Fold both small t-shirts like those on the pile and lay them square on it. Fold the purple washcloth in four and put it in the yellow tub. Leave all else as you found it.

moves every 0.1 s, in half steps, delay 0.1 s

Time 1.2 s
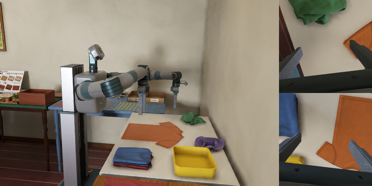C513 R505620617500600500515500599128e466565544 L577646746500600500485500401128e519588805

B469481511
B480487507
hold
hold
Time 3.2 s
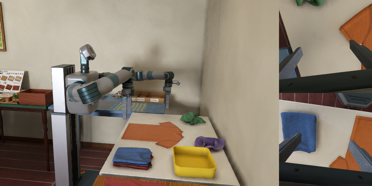C513 R482622596500600496514504599128e440570530 L564647746500600500487500401128e500588802

R434506406491504503500
R434508406
R437508413494502501500
R455504438
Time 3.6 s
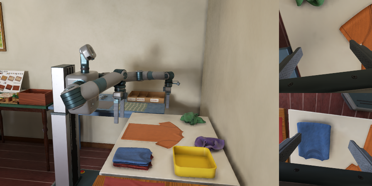C513 R471624580499600492516508598128e422575522 L564647746500600500487500401128e500589802

R476500470496502501500
R493498493
hold
hold
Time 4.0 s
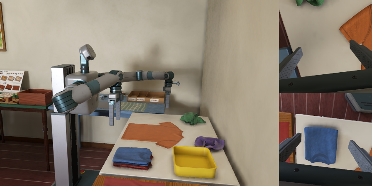C513 R467624574498599490517510598128e413578520 L564647746500600500487500401128e500588802

R498498502
hold
R498496502
R495496503
hold
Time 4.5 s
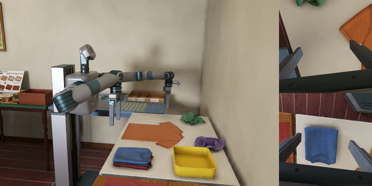C513 R467624574498599490517510598128e413578520 L564647746500600500487500401128e500589802

hold
hold
hold
R514500500500498500497 L493498481500500500497
R530500501500498500492 L486498461500500500492
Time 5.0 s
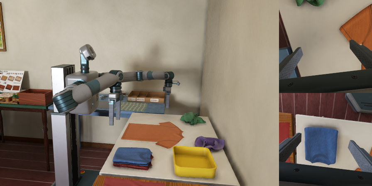C513 R467624574498599490517510598128e413578520 L564647746500600500487500401128e500589802

R546502501 L477500442
R554506505502500498495 L470502434500500500495
R559508509 L463502427
R561512514502500498494e550492514 L453500424500500500494
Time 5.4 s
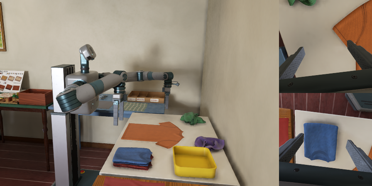C513 R474625574498600490516510598115e418578521 L561647738500600500487500401115e502589799

R566514517e556486517 L446502420
R570516521500500498494e562490520 L440504418500500500494
R573518526502498498500e565496523 L435506415
R575522528502498498493e567500525 L431506412498500500493e522500461
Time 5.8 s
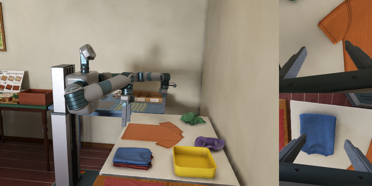C513 R485627577498600491516509598103e427576523 L553647724500600501488501401103e505589794

R576526530 L425506411
R578528533502500498493 L421506409498500502493
R578530535 L417508408
R579534537503498496493 L417510408500500502493
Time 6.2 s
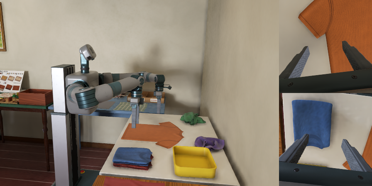C513 R499632581498600493515507599089e439576528 L540649709501600500488500401089e509589787

R579536539503498496500 L415512408
R579536541503498496493 L414512407500500500493
R577538541502498498500e568512541 L410514407
R576538543502498498493e566510543 L409514409498500500493
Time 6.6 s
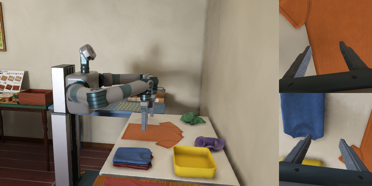C513 R513638588499600494515506599075e451578534 L526651692500600501488501401075e513591776

R574542542 L409516409
R574542542502500498493 L411518411498500502493
R570544542502500498500 L413522413e513514405
R569544539503500496494 L414522415500500502494e509514402
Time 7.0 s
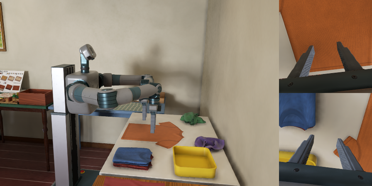C513 R526646595499600496514504599061e463580542 L511654676501600500488500401061e517593760

R565546539503498496500 L416524418e506512400
R561546538503498496494 L420526420500500500494
R557548537 L423528425
R553546535502500498495 L426528430498500500495
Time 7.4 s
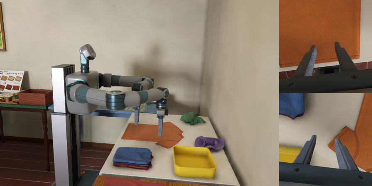C513 R538654601499600498513502599049e472584549 L496659662500600501488501401049e518595743

R548548532 L431532434
R542548529502500498495 L437536439498500500495
R535548524 L444538445
R527548521502498498497 L449538451498500500497
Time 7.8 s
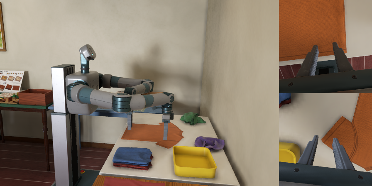C513 R547663606499600499513501599039e479589557 L485664650500600501488501401039e516599727

R518546515 L458540459
R510542512 L465540468
R505528507 L479528478
hold
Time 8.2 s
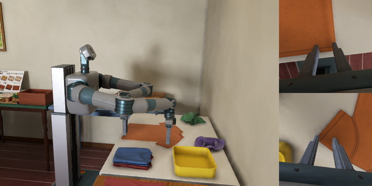C513 R551671609499600500512500599036e481594561 L477671642500600500488500401036e514604717

hold
hold
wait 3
L497496504
hold
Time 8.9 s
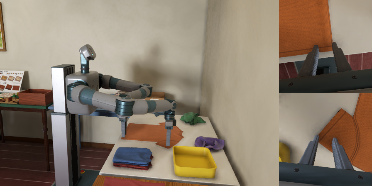C513 R551673609500600500512500599036e482595561 L476673640500600500488500401036e513605716

hold
hold
R499510504 L499510504
R499520504 L499522504
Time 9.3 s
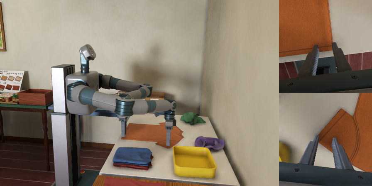C513 R551673609500600500512500599036e482595561 L476673640500600500488500401036e513605716

R497526506 L499528504
R497522504 L499522504
R497516504 L497516504
R498510502 L497510504
